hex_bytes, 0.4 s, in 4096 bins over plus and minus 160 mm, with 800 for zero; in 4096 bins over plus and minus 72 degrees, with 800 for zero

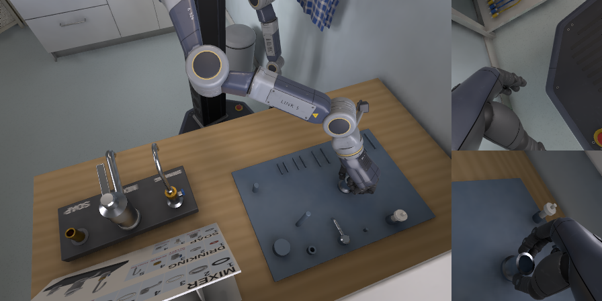R 340 654 282, 0 100 0, 77 0 -63, 28, tips 15 25 125, 24 67 126, 6 69 125, -10 40 66, -21 39 60. L 213 1070 937, -28 87 40, -50 -49 72, 96, tips 15 12 123, 21 -106 124, 4 -106 125, -13 -107 122, -28 -104 102. Base. Camera 1505, 0 86 50, 100 0 0

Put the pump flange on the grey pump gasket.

800800800800800800E3E8188E77B47F67AA7E78007B47DF8018087DA8097F77DD800800800800800800000800800800800800800800800800800800800800800800800800800
